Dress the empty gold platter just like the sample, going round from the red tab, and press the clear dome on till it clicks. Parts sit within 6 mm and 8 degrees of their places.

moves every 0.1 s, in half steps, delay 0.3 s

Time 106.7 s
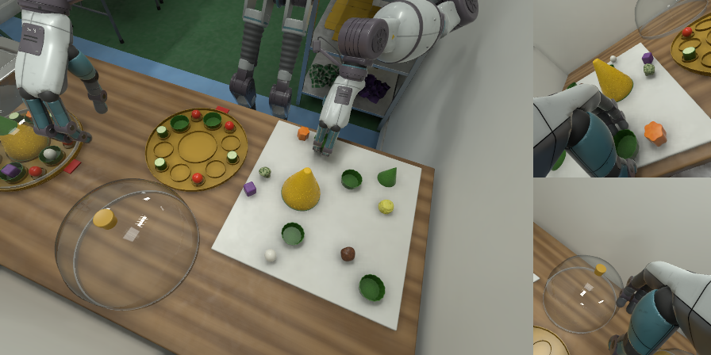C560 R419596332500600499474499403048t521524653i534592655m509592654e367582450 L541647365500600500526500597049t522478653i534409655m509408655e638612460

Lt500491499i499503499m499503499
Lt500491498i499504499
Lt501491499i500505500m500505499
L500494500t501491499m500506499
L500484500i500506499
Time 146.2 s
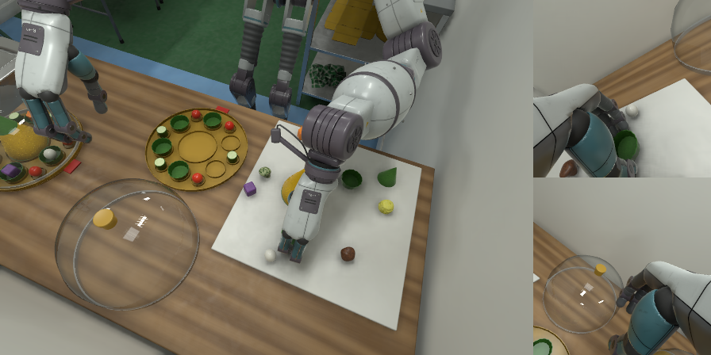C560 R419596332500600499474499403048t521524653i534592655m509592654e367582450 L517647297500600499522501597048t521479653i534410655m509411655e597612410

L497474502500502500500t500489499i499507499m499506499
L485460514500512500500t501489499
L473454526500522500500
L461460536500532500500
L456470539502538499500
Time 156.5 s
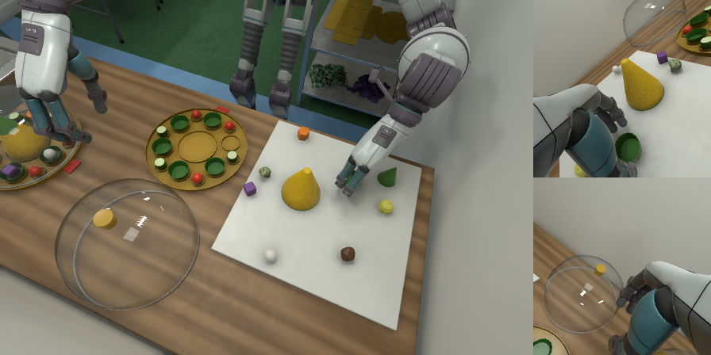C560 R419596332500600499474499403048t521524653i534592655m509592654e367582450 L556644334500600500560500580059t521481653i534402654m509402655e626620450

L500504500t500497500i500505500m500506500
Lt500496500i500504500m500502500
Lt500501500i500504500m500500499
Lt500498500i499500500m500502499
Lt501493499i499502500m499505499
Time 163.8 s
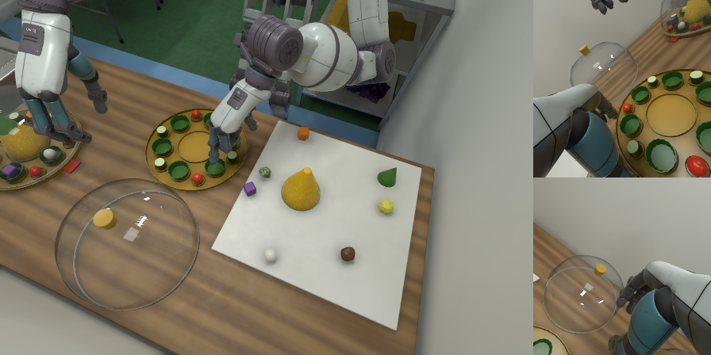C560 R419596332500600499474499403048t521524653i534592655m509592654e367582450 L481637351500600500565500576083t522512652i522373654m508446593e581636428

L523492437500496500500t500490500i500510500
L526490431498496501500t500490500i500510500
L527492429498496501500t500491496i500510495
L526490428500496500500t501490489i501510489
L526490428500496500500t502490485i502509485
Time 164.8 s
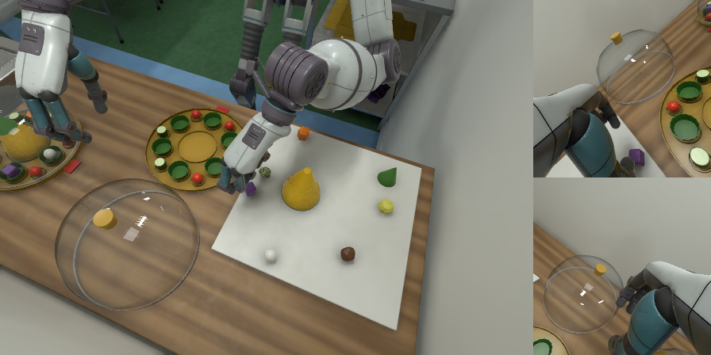C560 R419596332500600499474499403048t521524653i534592655m509592654e367582450 L491633323500600500561500579032t524479639i524407639m508446593e580627417

L526496428500494500500t500499500
L527498425t500501502i500501498
L526502428497496499500t501493499i501505498m500500496
L526506428497496499500t500499499i500500499m500500501
L526512431498494501500t500500499m500500502
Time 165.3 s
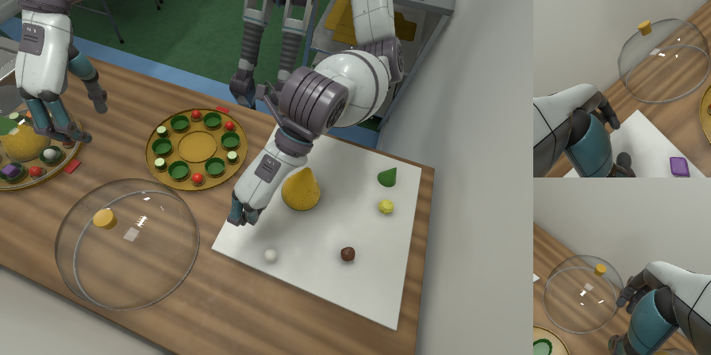C560 R419596332500600499474499403048t521524653i534592655m509592654e367582450 L497631305500600501558499581026t524475633i525410636m508446593e577620408

L522528440m500500502
L517542455
L510552475497498499500
L505550490
L500542500
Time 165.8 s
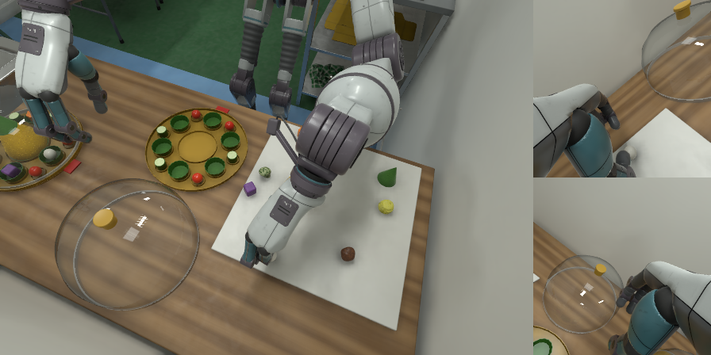C560 R419596332500600499474499403048t521524653i534592655m509592654e367582450 L503634287500600501555500583024t524473633i525410635m508446593e573614402

L498530501
L498518501
hold
hold
hold
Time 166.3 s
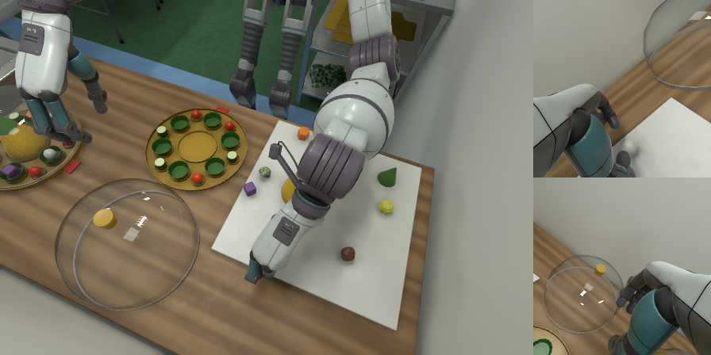C560 R419596332500600499474499403048t521524653i534592655m509592654e367582450 L505644284500600500554500584025t524473633i525410635m508446593e571616403

L501510502t500499500i500501500
L501522502t500495500i500505500
L501526502
L500520500i500505500
L500510500t500498500i501505500
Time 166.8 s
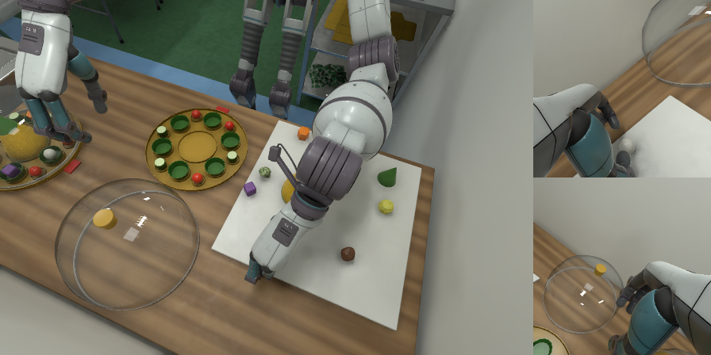C560 R419596332500600499474499403048t521524653i534592655m509592654e367582450 L505647284500600499554500584024t524472633i525411635m508446593e571617403

L500506500i501505500
Lt500498500i501505500
L500502500t500497500i500504500
Lt500496500i500504500
Li500504500
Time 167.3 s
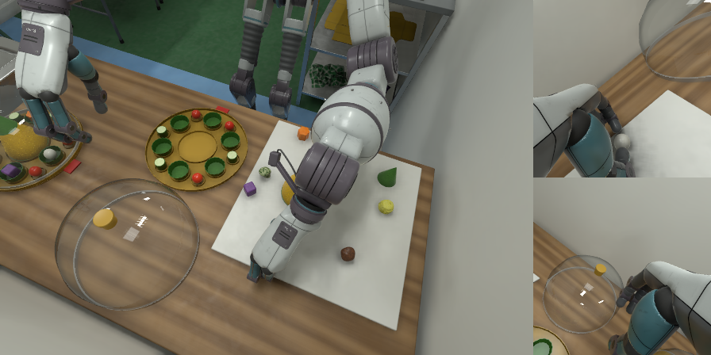C560 R419596332500600499474499403048t521524653i534592655m509592654e367582450 L505650284500600499554500584014t524467633i526420635m508446593e571618404

Lt500501500i500501500
Lt500499499i500502499m500500499
Lt501496498i501504498m500501496
L500494500t501494498i501505498
L500482500m500500496
L492468514500502500500t500494498i501507497m500500496
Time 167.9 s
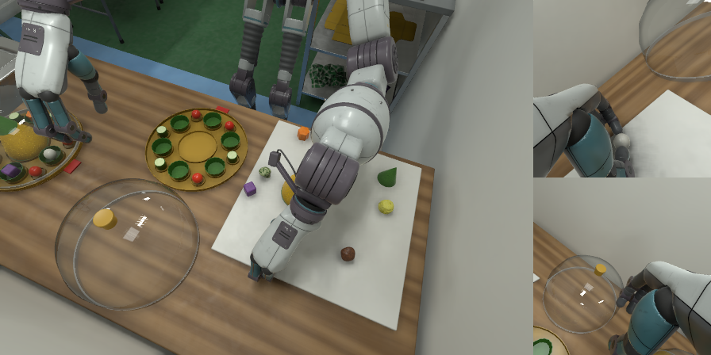C560 R419596332500600499474499403048t521524653i534592655m509592654e367582450 L505651284500600499554500584010t524465633i526423635m508446593e571618404

L483456538500506500500m500500496
L471456567500508500500m500500496
L462462587500510500500m500500496
L455474600502512499500
L455482603502514499500m500499497
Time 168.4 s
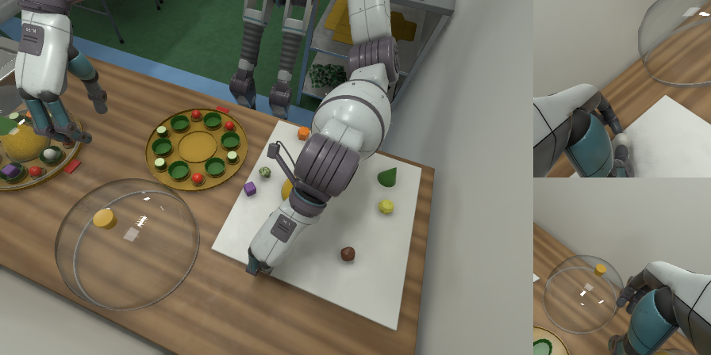C560 R419596332500600499474499403048t521524653i534592655m509592654e367582450 L503645287500600499556501583008t524464633i526424635m508446586e573618405

L455488603503514501500
L453492604503514501500
L451492605503514501500m500499498
L452494606503514501500
L452496606503514501500
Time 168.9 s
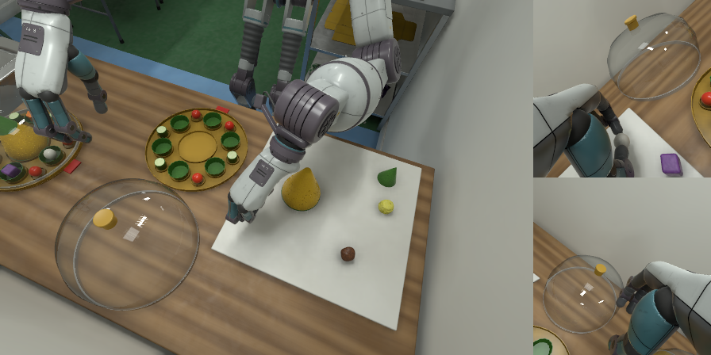C560 R419596332500600499474499403048t521524653i534592655m509592654e367582450 L493638311500600498564501577009t524464633i526424635m508445580e578625413

L452500606503514501500
L451500605503514501500
L453502604502514499500
L453504604502514499500
L452506606503514501500
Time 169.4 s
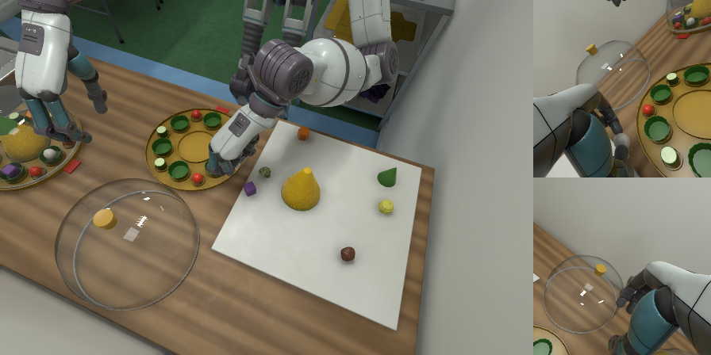C560 R419596332500600499474499403048t521524653i534592655m509592654e367582450 L481637337500600498572501569009t524464633i526424635m508445579e580631421

L454508605503514501500
L455514603502514499500
L459522593502512499500
L464530578503510501500
L475534555503508501500
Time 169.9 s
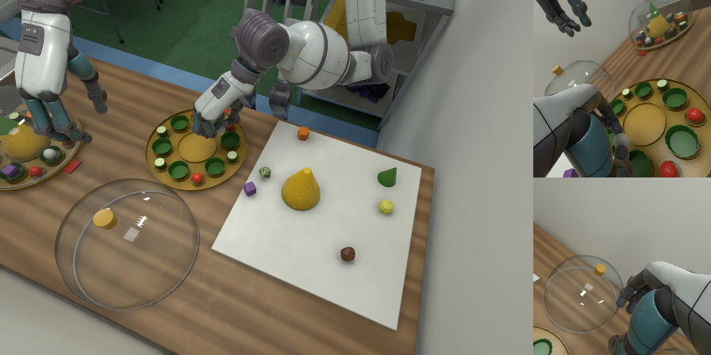C560 R419596332500600499474499403048t521524653i534592655m509592654e367582450 L470638363500600499580501560009t524464633i526424635m508445579e579637429

L485536530
L495528510500502500500
hold
L500504500
L500500500
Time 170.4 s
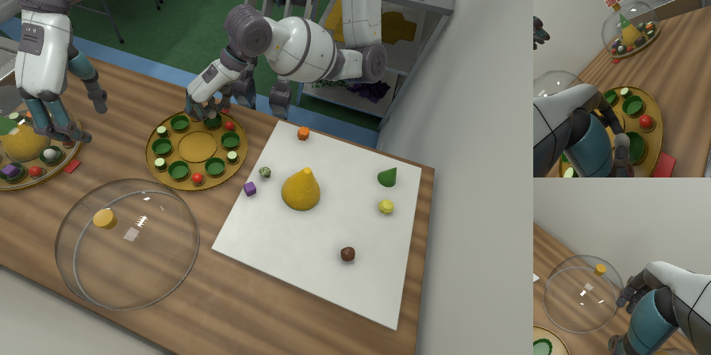C560 R419596333500600499474499403048t521524653i534592655m509592654e367582450 L462645380500600499584500554009t524464633i526424635m508445579e578642436

hold
Lt500495499i501506498
L500506500t500498499i500502499
L501512502t500501500i500499500
L501516502
L500514500t500502500i500499500e500506512
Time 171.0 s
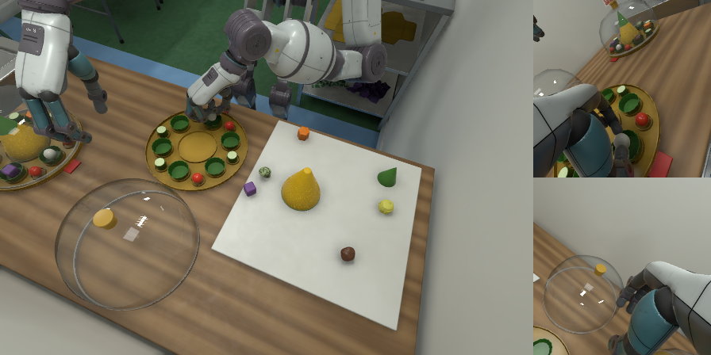C560 R419596332500600499474499403048t521524653i534592655m509592654e367582450 L462647380500600499584501554009t524464633i526424635m508445579e578642437

Li500499500
L500504500t500503500i499497500
Lt500503500i499496500
Lt500502500
Li499497500
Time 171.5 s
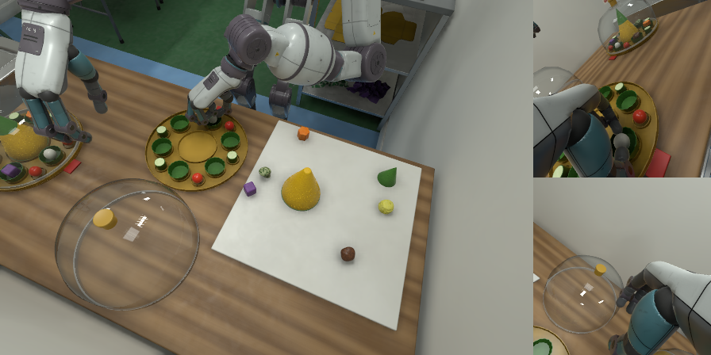C560 R419596332500600499474499403048t521524653i534592655m509592654e367582450 L462650381500600499584501553012t524466633i526422635m508445579e578643439

Li500498500
hold
L500498500t500503500i499494500m500501504
L500488500t500506500i498490500m500501508
L502472496t500508502i498487500m500502509
L516452481500498500500t500505501i499494500m500500508
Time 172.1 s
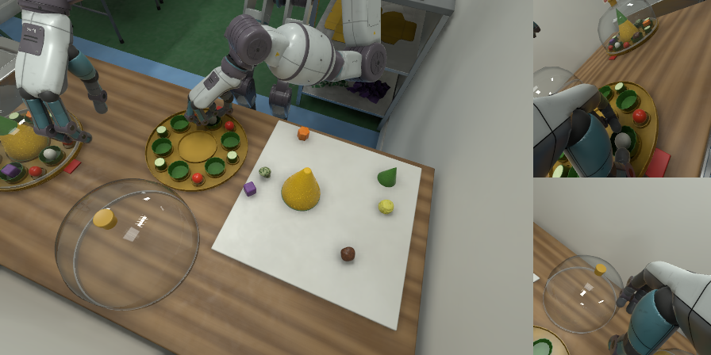C560 R419596332500600499474499403048t521524653i534592655m509592654e367582450 L462650381500600499584501554017t524469633i526418635m508445579e579643439

L534440463500496500500t500502500i500499500m500500506
L552440440500492500500i500502500m500499504
L565450430502490499500
L571456421502488499500
L573460420500488500500
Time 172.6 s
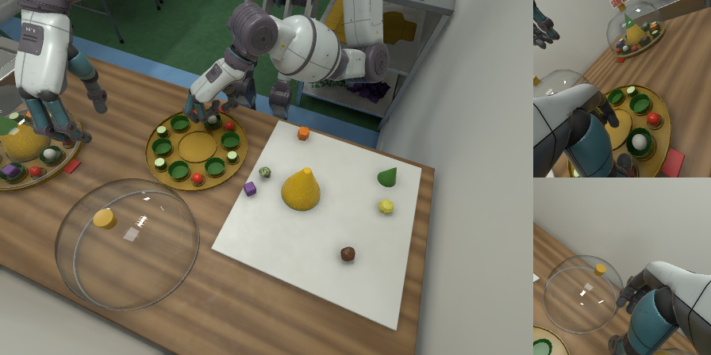C560 R419596333500600499474499403048t521524653i534592655m509592654e367582450 L467640376500600499584501555030t524476634i524406635m508446591e579640435

L574464417500490500500
L574468417500490500500
L576470416500488500500
L576472416499488498500e524474478
L576470416499488498500
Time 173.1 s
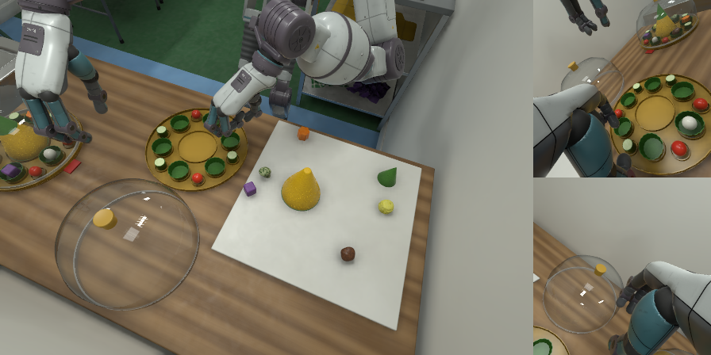C560 R419596332500600499474499403048t521524653i534592655m509592654e367582450 L484630356500600500578500563029t524476633i524407635m508446593e587633427

L574474417499488498500
L576472416500488500500
L577478418500490500500
L577480415497488499500
L576482416497488499500
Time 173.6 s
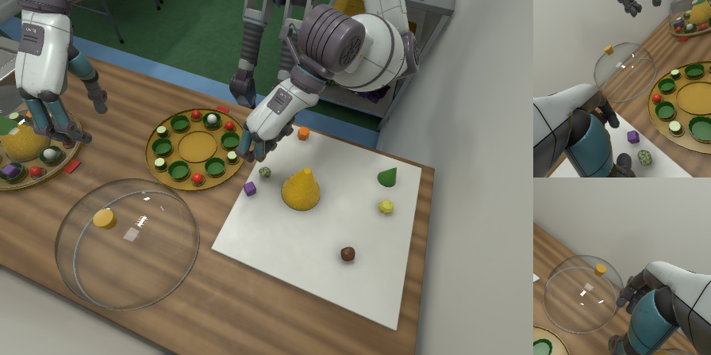C560 R419596332500600499474499403048t521524653i534592655m509592654e367582450 L503623335500600500571500570029t524476633i524407635m508446593e593625421

L577486415499488498500
L577492415500488500500
L577502415500488500500
L577510415497488499500
L574524417497488499500
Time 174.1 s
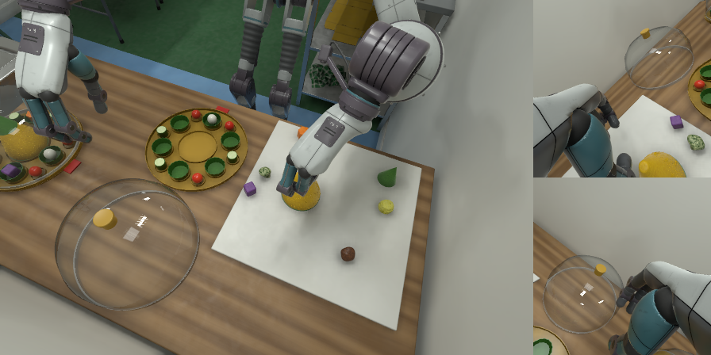C560 R419596332500600499474499403048t521524653i534592655m509592654e367582450 L522618314500600500564500577029t524476633i524407635m508446593e598617415

L570540422497490499500
L562562432497490499500
L552578443497492499500
L534592460497494499500
L522590475497496499500
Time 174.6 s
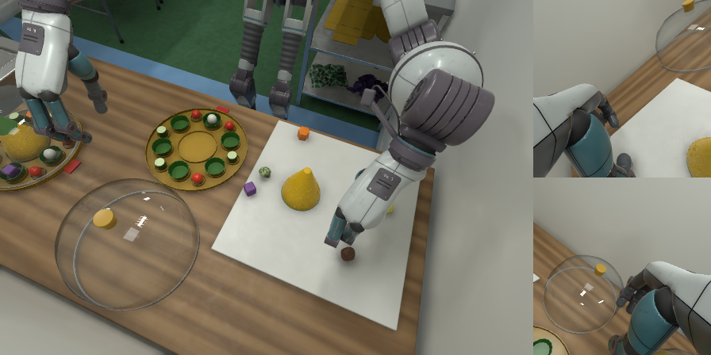C560 R419596333500600499474499403048t521524653i534592655m509592654e367582450 L541624293500600500557500582029t524476633i524407635m508446593e599611410

L510578489
L503556498
L498530501
L498512501
hold
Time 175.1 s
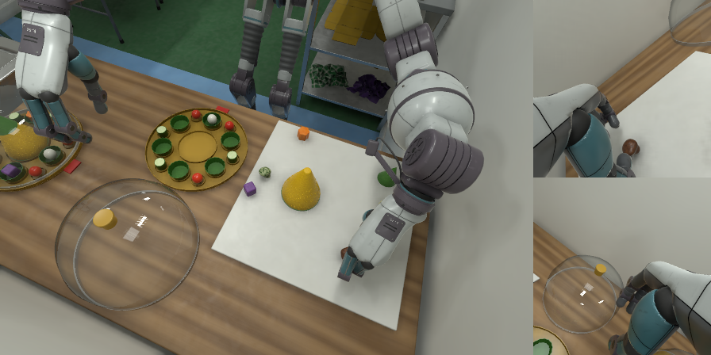C560 R419596332500600499474499403048t521524653i534592655m509592654e367582450 L548643285500600500553500585029t524476633i524407635m508446593e596614411

hold
hold
hold
L498500501
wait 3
L500510500t500498500i500502500
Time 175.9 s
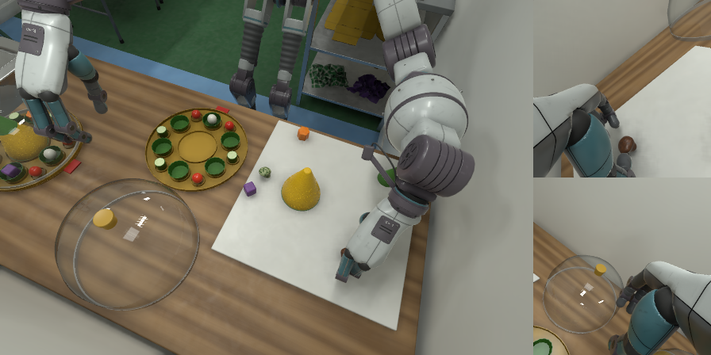C560 R419596332500600499474499403048t521524653i534592655m509592654e367582450 L548646286500600499553501585029t524476633i524407635m508446593e596615412

L500520500t500495500i500505500
L500524500
L502518499t500496500i500505500
L502512499t500497500i500505500
Li500505500
L500502500t500497500i500505500
